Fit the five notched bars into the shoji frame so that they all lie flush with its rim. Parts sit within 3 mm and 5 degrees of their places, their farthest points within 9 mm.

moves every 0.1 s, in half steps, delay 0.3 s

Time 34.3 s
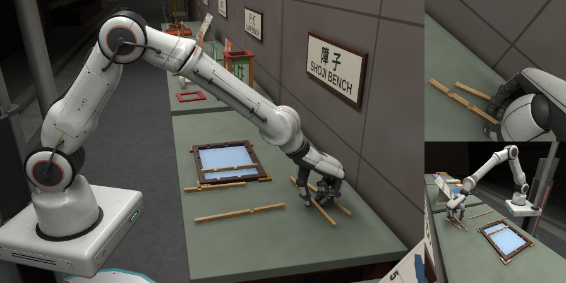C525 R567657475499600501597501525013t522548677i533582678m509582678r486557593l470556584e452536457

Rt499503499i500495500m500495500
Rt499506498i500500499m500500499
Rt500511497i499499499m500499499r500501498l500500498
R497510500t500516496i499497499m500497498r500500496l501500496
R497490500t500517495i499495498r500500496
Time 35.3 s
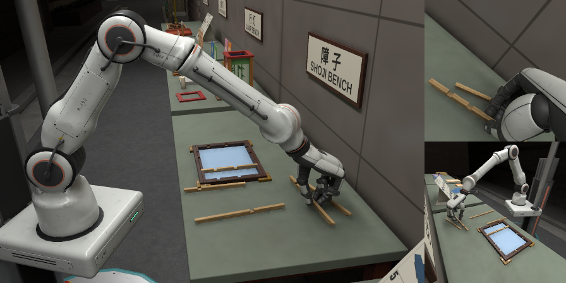C525 R567653475498600501597501525005t522552677i534579678m509578678r486557588l470557579e448534457

R428490581499504499500
R422494589500504497500r499501497l500501497
R423496588501504499500
R428498581501506499500r499502498
R429498580
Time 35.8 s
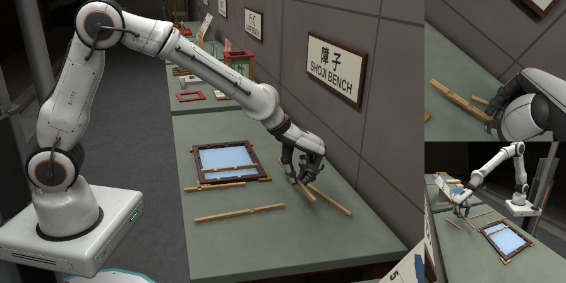C525 R553645491500600501598499522005t522552677i534578678m508578678r486558582l470558575e434527462

R429498580501504501500
R429498582501506501500r500502499l500501499
R423500588501506499500
R420502593501506499500
R422506589501504499500
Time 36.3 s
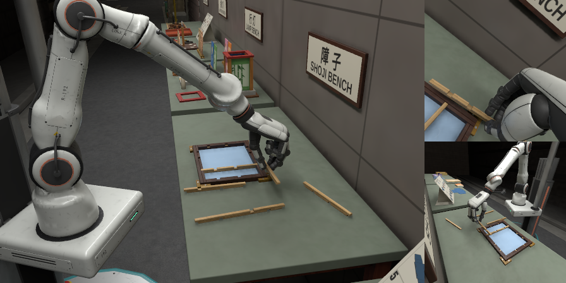C525 R534645514502600502598498518005t522552677i534578678m508578678r486560580l469559573e424524467

R429512580500504500500
R446520559501504501500
R465524541
R484520518
R494512505
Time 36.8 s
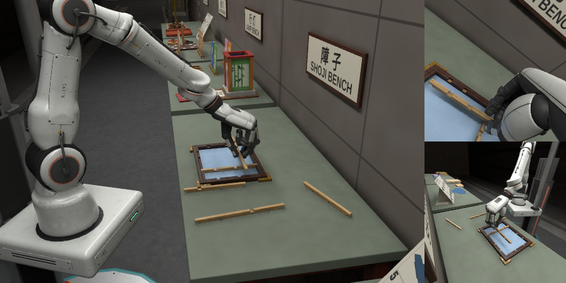C525 R515646537504600501599496513005t522552677i534578678m508578678r486561579l469560572e419523472

R499506499
hold
hold
hold
R502500496501498499500
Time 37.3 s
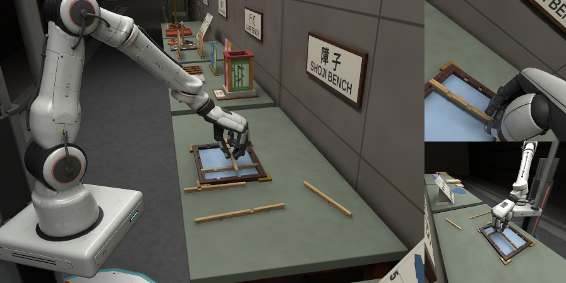C525 R512651541503600502599497513005t522552677i534578678m508578678r486561579l469560572e420524474

R506504495
R504506493503498500500
R504506496
R502506496501498499500
R500508497
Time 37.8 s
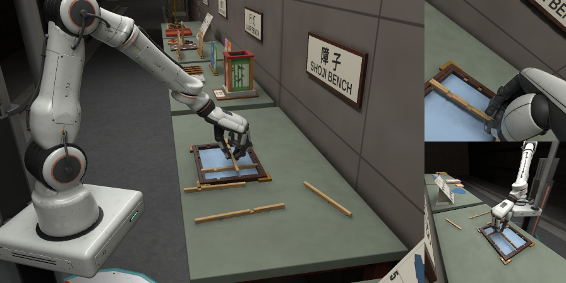C525 R513651541503600503599496514005t522552677i534578678m508578678r486561579l469560572e420524474

R500510497
R500510497
R499510499
R499510499i498492497
R499510499
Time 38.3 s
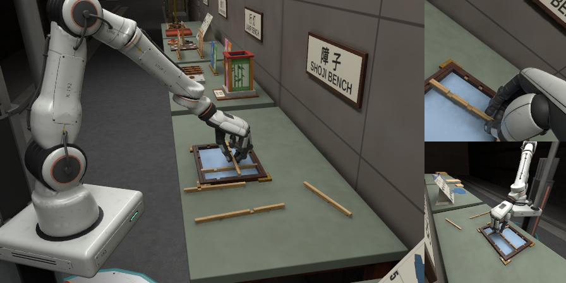C525 R513654540504600504599496515005t522552677i534578678m508578678r486561579l469560572e422525475

R499508499
hold
R499498499
hold
hold
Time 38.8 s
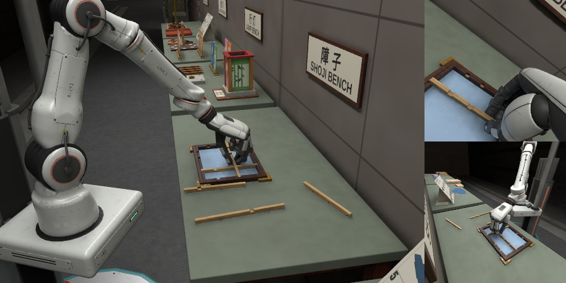C525 R513656540504600504599495515005t522552677i533578678m508578677r486561579l469560572e423525476

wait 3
R499496499
R499494499
R499492499497500500500
R499494499496498498500
R497498500
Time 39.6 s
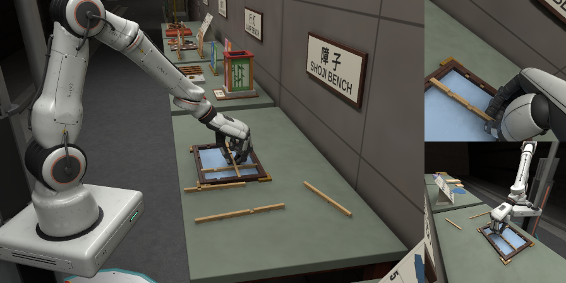C525 R513656540504600504599496515005t522552677i533578678m508578678r486561579l469560572e422525476

R499502499
R499508499
hold
hold
R499498499
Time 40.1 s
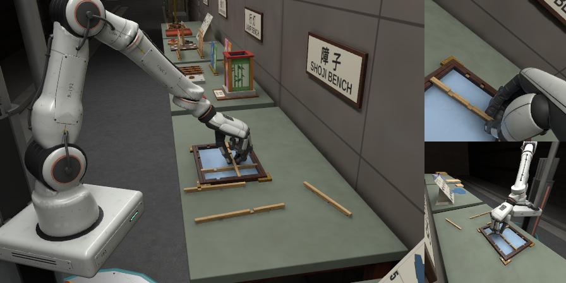C525 R513655540504600502599495516005t522552677i533578678m508578677r486561579l469560572e422525476

hold
hold
hold
hold
hold
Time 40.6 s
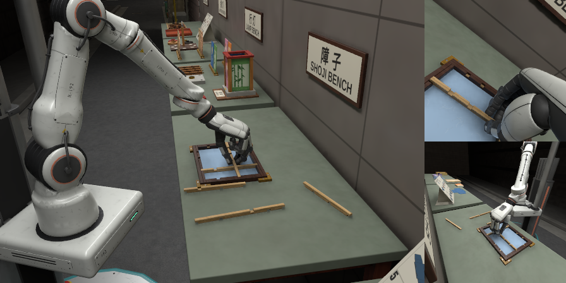C525 R513656540504600502599495516005t522552677i533578678m508578678r486561579l469560572e422525476

R499498499
R499496499499500501500
R497494500
R497496500497498500500
R497498500497498500500
R497504500
R499508499
R497508497
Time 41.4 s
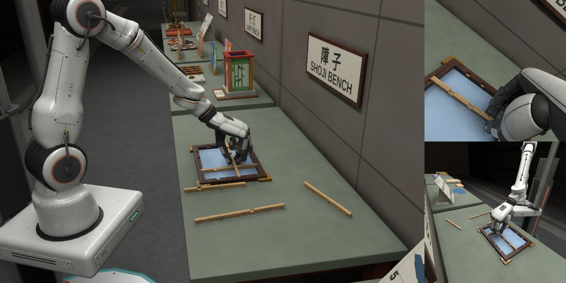C525 R513655540504600500599496516005t522552677i533578678m508578678r486561579l469560572e422525477

R499498499
R499496499
hold
hold
hold
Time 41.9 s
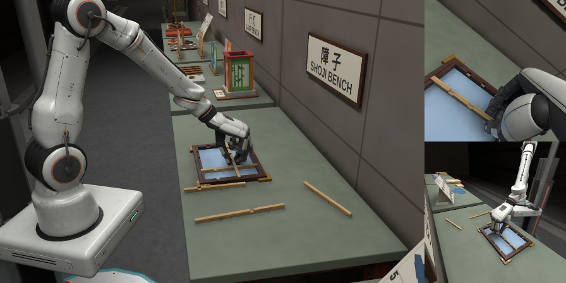C525 R513656540503600500599497516005t522552677i533578678m508578678r486561579l469560572e423525477

hold
R499500499t501507498i499496499m500496499
Rt500501500i500499500m500499500
Rt500499500i500501500m500501500
R497496500t500499500i500501500m500502500
R497486500t500498500i500502500m500502500
R497474500t500497500i500502500m500502500
R496470507t500494499i500508499m500507499r500499502l500499502
R491474517501502504500i500507500r500497509l501496505
R482484536503502509500m500505500r500499507l501498505
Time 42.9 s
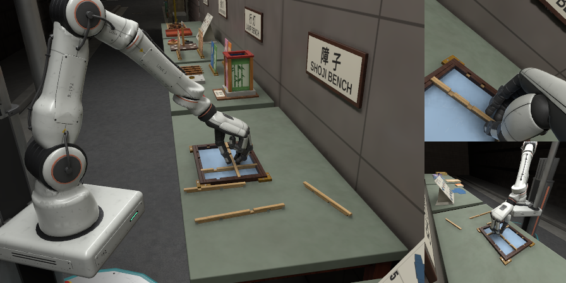C525 R512653540504600500599496516011t522549677i533581678m509581678r486561579l469560572e421525475

R473494550502504511500t500499500r500499504l501498508
R471500554504504513500t500501500r500500503
R476504544504502510500l501499506
R486510524503500506500r500500503l501500503
R496520507r500500503
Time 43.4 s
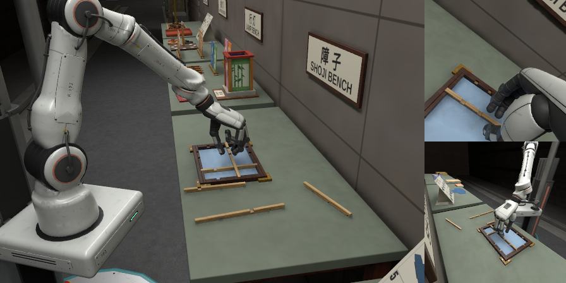C525 R507650551496600502599504514022t522544677i533588678m509588678r486558588l469556581e421525478

R501524499r500500503l500500501
R503524497r500499502
R500524494m501502501r500499502
Ri501505501
Ri502506502m501504502
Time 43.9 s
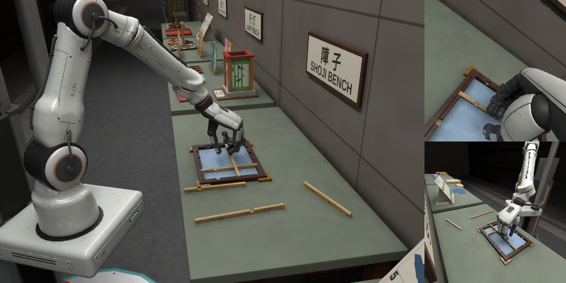C525 R506653555494600504599505514018t522545676i533584677m508586677r486558593l470556585e423527481

Ri502507502m500505502
Ri502508503m500506503
hold
R499522496i502509503m500507503
R499526496i502510503
R500528494i502511503m500508503
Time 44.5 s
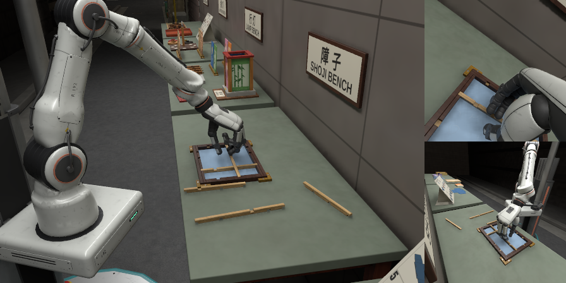C525 R506653555495600504599504514018t522545677i533584677m509585677r486557594l469556585e423527481

R502528496i503513504m501509504
Ri503514504m501510504
Ri503515504m501511505
R497526494498500504500i503517505
Ri503518505m501512506
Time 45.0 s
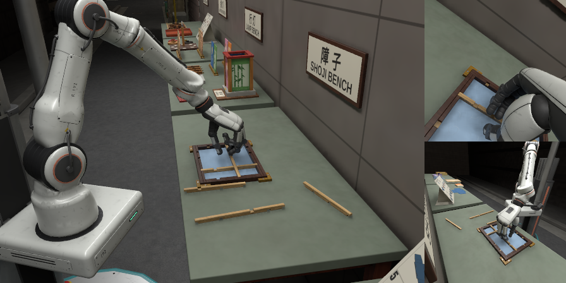C525 R507653555495600504599504513017t522545677i533582676m509584676r486557594l469556585e423527482

R499522496i503519505m501513506
R497500494i504519505m501513506
R497474491i504519504m501513505
R496464487500506503500i501505500m500510503
R492460483501512501500i498490497m500498499
R484474471500522500500i497488497m499491497
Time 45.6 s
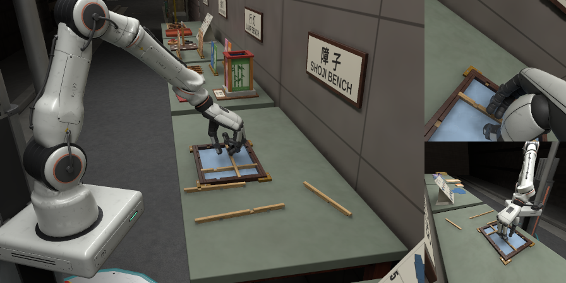C525 R506652554494600503599505513029t522545677i536599681m509592680r486557594l470556585e422526480

R477486458499532499500i498491498m500491497
R471494445497542500500
R468496439497548500500m500498499
R465500437497550500500
R464500438497550500500
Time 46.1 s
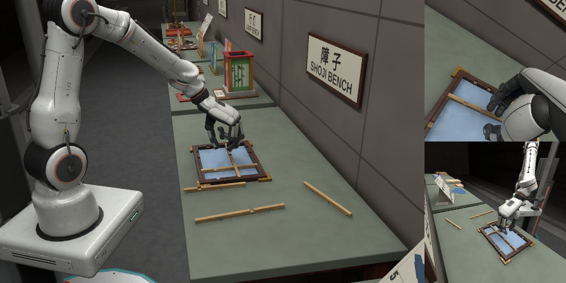C525 R502645547495600505600505493023t522545676i534589678m509589679r486557594l470556585e416523475

R465500437497552500500
R467500438497550500500
R465500437496550501500
R465500437497550503500
R465500437497552503500
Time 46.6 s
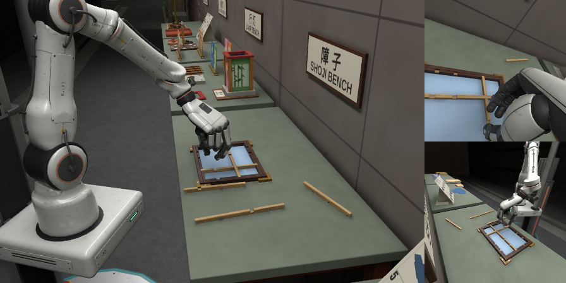C525 R493645530498600506585505448022t522545676i534588678m509588678r486557594l470556585e412522472

R467500435496552501500
R467500438496550501500
R467500438499550501500
R468504439499548501500
R472508444497544503500
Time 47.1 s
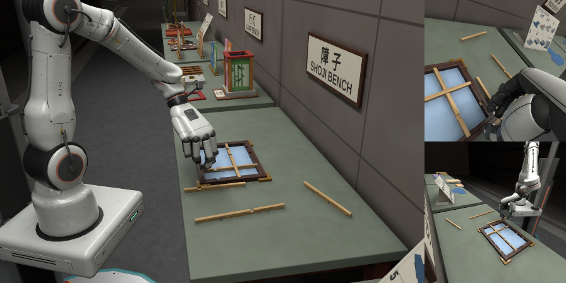C525 R484645514500600505553505415022t522545676i534588678m509588678r486557594l470556585e411521469

R478514455497536503500
R484516468496524501500
R491514481497512500500
R496510493499504501500
hold
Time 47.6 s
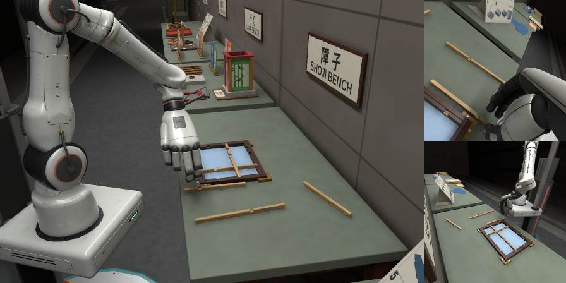C525 R477647501501600505517504401022t522545676i534588678m509588678r486557594l470556585e411521468

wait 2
R500500497
hold
R503508500499502499500
R504516502
R504522502499500499500
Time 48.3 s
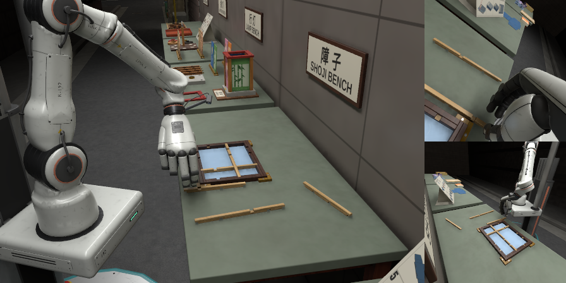C525 R476649499501600503513503401022t522545676i534588678m509588678r486557594l470556585e412521469

R503522500
R500522500
R500522500
R499522499
R499520499
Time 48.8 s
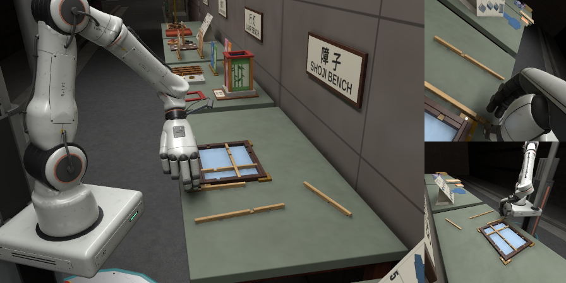C525 R477654500502600502513502401022t522545676i534588678m509588678r486557594l470556585e416523473

R499510499
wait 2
R499510499t500504500i500496500m500496500
R499512499
Rt500505500i500496500m500496500
Rt500506500i500495500m500496501
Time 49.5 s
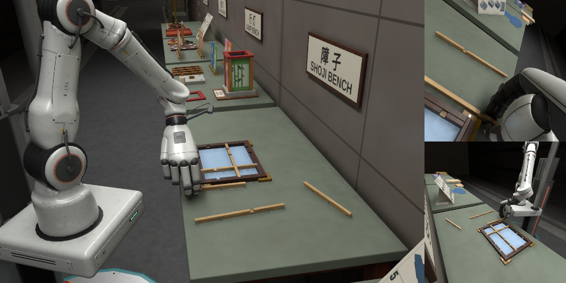C525 R477658500502600502513502401021t522545676i534588678m509588677r486557594l470556585e417523475

Rt500506500i500494500m500496501
Rt500508499i500494500m500495500
Rt500509499i500494500m500495500
Rt500509499i500493500m500495500
Rt500502499i500495499m500500499
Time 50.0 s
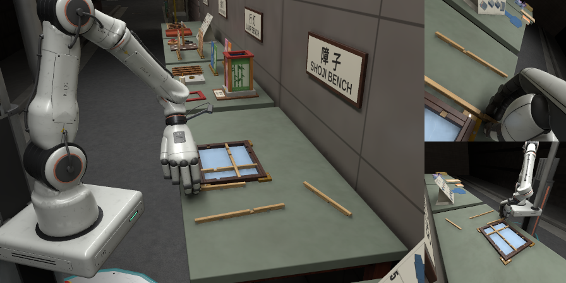C525 R477657500502600503513503401012t521548678i534582678m509580678r486557594l470556585e417523474

R499512499t500508497i499497498m500498498r500500499l501500499
R500504497t501513496i498495498m500496498r500500496l501500496
R499492493t501516495i498494497m499494497
R499488482r500500496l501501496
R502488473m499493497r500500496l501501496
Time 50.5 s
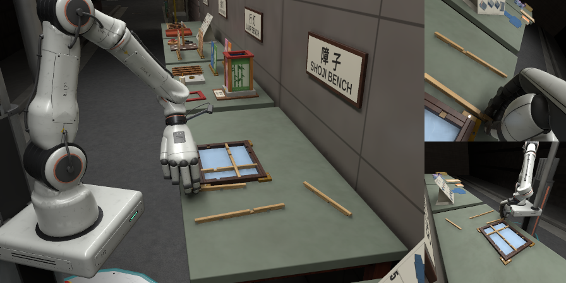C525 R477657500502600502513502401006t521551677i534579678m509578678r486557593l470556584e417523474

R504496469i499493498r500500496
R505500470r500501496l500501497
R504504477r499501496l500501497
R500506486
R500504494r500501496l500501497
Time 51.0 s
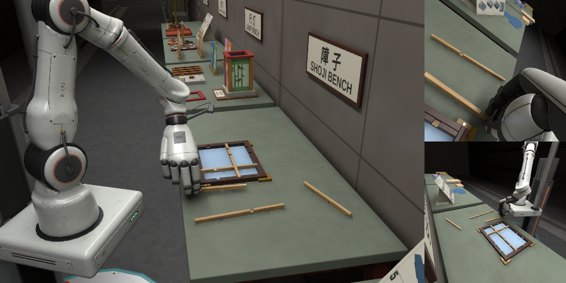C525 R478656494501600503513503401005t521552677i534579678m509578678r486557586l470557578e415522470

R500502497
hold
Rr499502499l500501499
Rt501510497i499495498m500495498
R499500499t500503499i500498499m500498499r500500499
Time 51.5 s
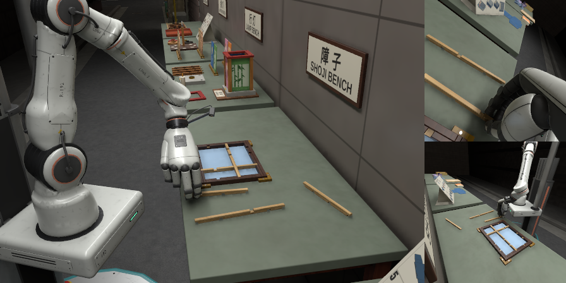C525 R478657492502600502513502401005t521552677i534579678m509578678r486559580l469559573e415522470

R499502499t500499500i500501500m500501500r501499501l500499501
R499500499t500499500i500502500
R501494499t500499500i500502500m500502500
R508490500t500498500i500503500m500503500l501500500
R518490502t500495500i500506500m500506500r500499502l501499501
R532494503500502500500i500507500m500507500r500497504l501498505
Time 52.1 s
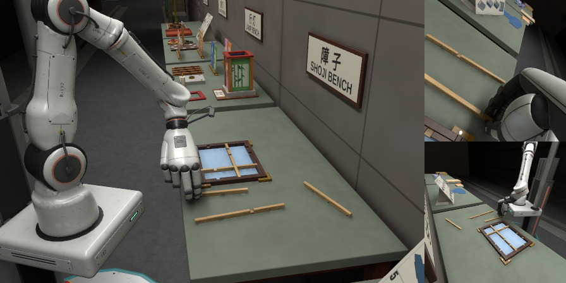C525 R478657492502600502513502401009t521550677i534580678m509579678r487559581l469559573e415522470

R545498502499504501500r499499508
R551500505
R549502503499502499500m500501500r499500503l500500502
R537504501500502497500r500500503l500500502
R524506502r500500503l500500502
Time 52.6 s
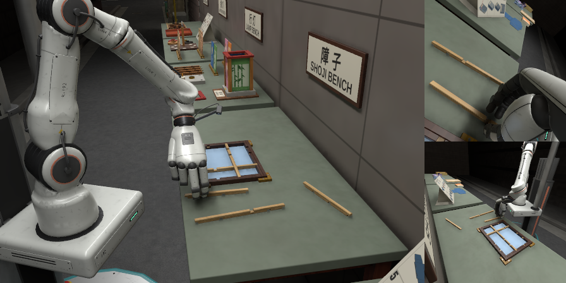C525 R486656493501600502511502401021t521545677i534588678m509587678r486557587l469557578e420524473

R510508502r500500503l500500502
R503508500r500500503l501500502
R499506499l501500502
R497504497500500500500l501500502
Rt501500500i499500500l500499502
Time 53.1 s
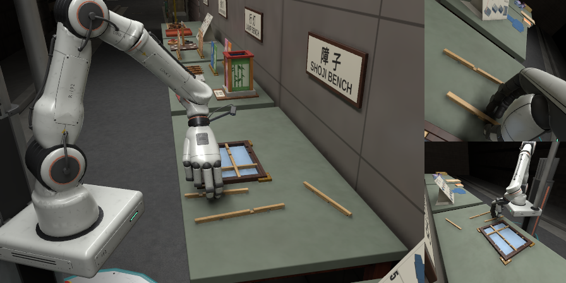C525 R494657493501600502510502400022t521545677i534588678m509588678r486557592l469556581e425526476

hold
Rt501504500i500497500m500497500
Rt501506500i500495500m500495500
R499506499t501507500i500495500m500495500
Rt501508499i500494500m500495500
Rt501509499i500495500m500495500
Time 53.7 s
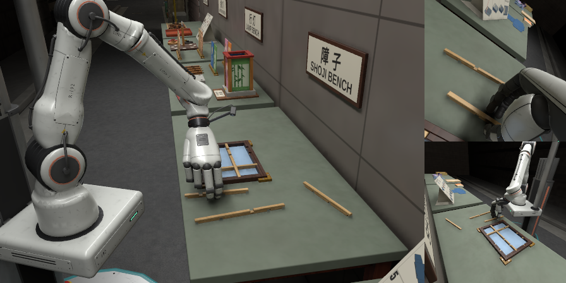C525 R494657494502600502510502401018t521546677i534586678m509585678r486557594l469555584e425526476

Rt501508499i500494500m500495500
Rt501508499i500494500m500495500
Rt501506498i500498499m500499499l501500500
Rt501511496i499498498m500498498r500501498l501500498
Rt502515495i498496497m500496497r500500496l501501496
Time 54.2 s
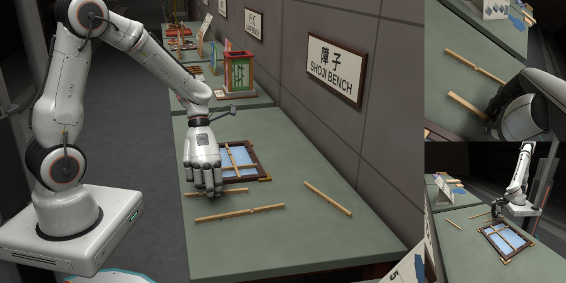C525 R494657494502600503510502401006t521550678i534578679m509578678r486557594l469555584e425526476

R496502496t502516495i498494498m499494497r500500496
R496484496i499494498r500500496l501501496
R499462499r500500496l501501497
R501446513t502514496r500500496l501501497
R502446528r500501496l500501497
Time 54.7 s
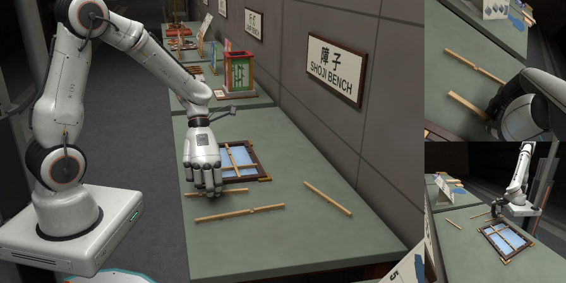C525 R494656493501600502510502401005t521552677i533579678m509579678r486557589l470557580e424525475

R504462557497500500500r499501496l500501497
R507480584
R508494608497498500500r499501496l500501497
R509498621
R510502628499498499500
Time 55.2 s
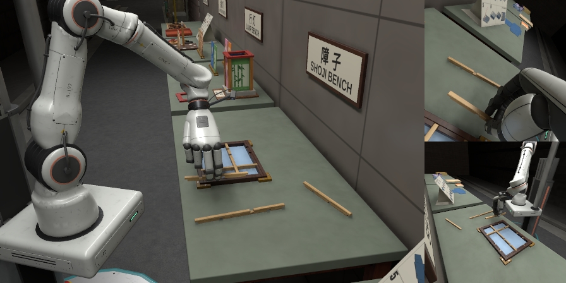C525 R495645505502600500510500400005t521553677i534579678m508579678r486558583l470558575e423526478

R510502628t501513496r500502499l500500499
R508502626500498500500
R508502626500498500500
R509508621r500502499
R509512609501498499500
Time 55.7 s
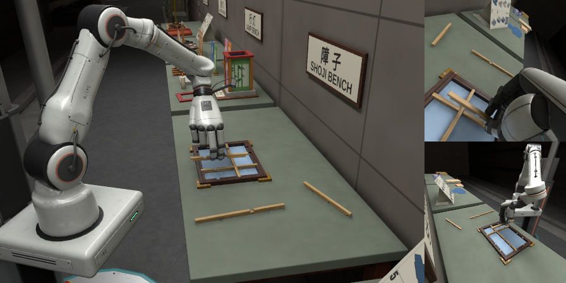C525 R498645538502600497511497401005t521552677i534579678m508579678r486560580l469559572e432538499

R507518584501496499500
R504522560
R503518533
R501512513
hold
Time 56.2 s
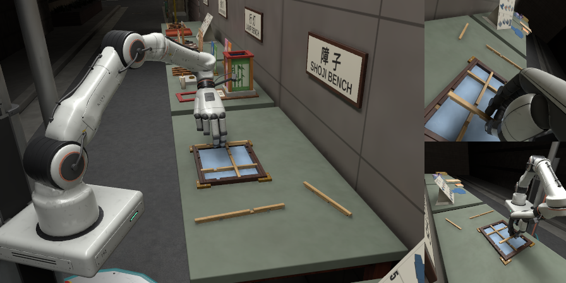C525 R501649564502600495513495401005t521552677i534579678m508579678r486561579l469559572e437556516

R499502499
hold
hold
hold
R501502499
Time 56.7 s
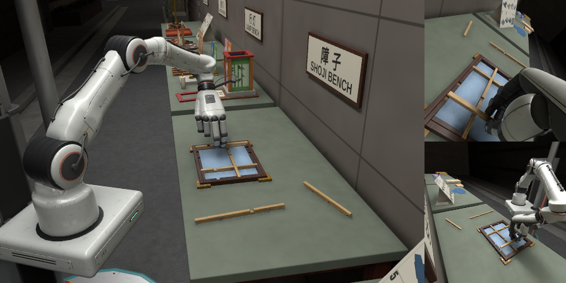C525 R501651565502600496513496401005t521552677i534579678m508579678r486561579l469559572e438557517

R504504499
R504506499
R501506499501498499500
R499508499
R499510499
R499510499
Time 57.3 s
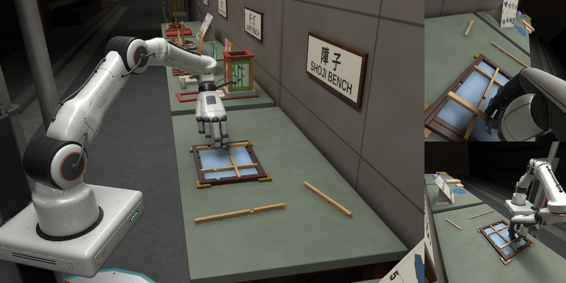C525 R502652565503600497514497401005t521552677i534579678m508579678r486561579l469559572e438558517

R499510499
R499510499
R499514499
R499498499
hold
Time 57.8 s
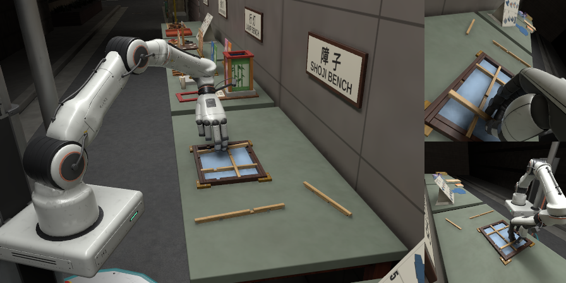C525 R502654566503600497514497401005t520553677i534579678m508579678r486561579l469559572e438558517

hold
hold
hold
hold
hold
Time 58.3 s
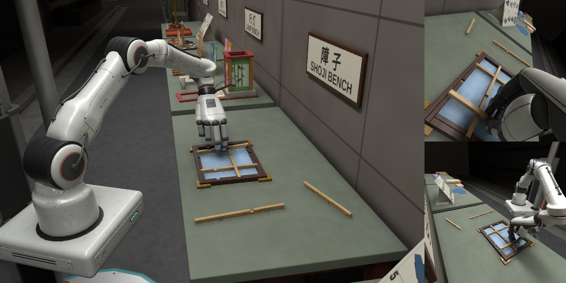C525 R502654566503600497514497401005t521553677i534579678m508579678r486561579l469559572e438558517

R500496497500500503500
R500494497500500506500
R501494499498502510500
R500498500498502510500
R499504499
R499508496
R497510497
R499514499
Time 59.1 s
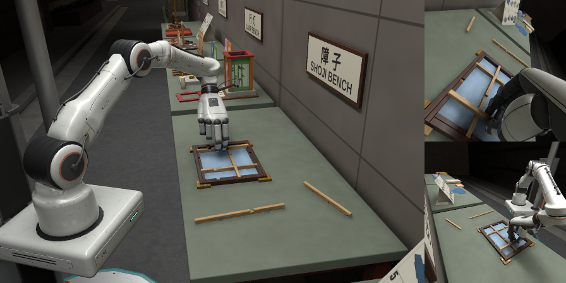C525 R502654566497600496513497401005t521553677i534579678m508579678r486561579l469559572e440561518

hold
R499496499i498493497
hold
hold
hold
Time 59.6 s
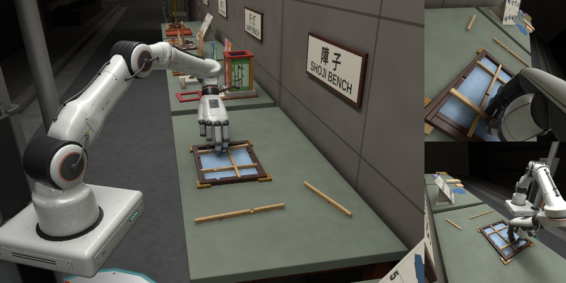C525 R502655566497600496513497401005t520553677i534579678m508579678r486561579l469559572e440561518

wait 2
R497496497499500501500
R497496497500500503500
R496498498500500506500
R494498497500500506500
R493498498498500504500
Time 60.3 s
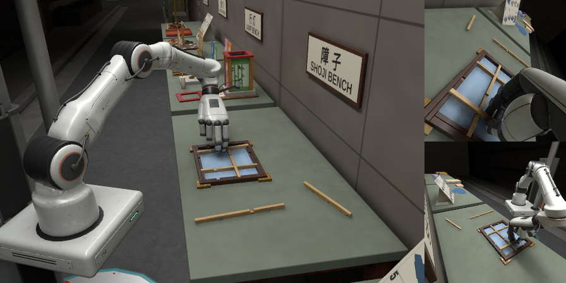C525 R502655565496600496513496401005t521553677i533579678m508579678r486561579l469559572e440562518

R493500498498500504500
R493502498t499512496i499493498
R493504498
hold
hold
